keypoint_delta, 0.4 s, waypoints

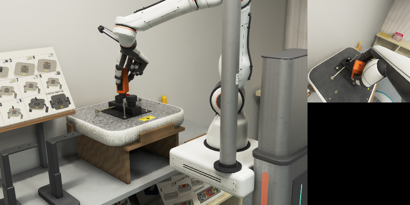R -146 320 1526, -34 92 19, 49 0 87, 35, tips 20 37 176, 34 93 178, 9 95 178, -14 61 79, -31 60 72. Base. Camera 748, -1 27 96, 100 3 0

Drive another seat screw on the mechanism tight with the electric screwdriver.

R493500490513501540514501501t509541485i497479493m499481492r500500500l501500500 B500500500
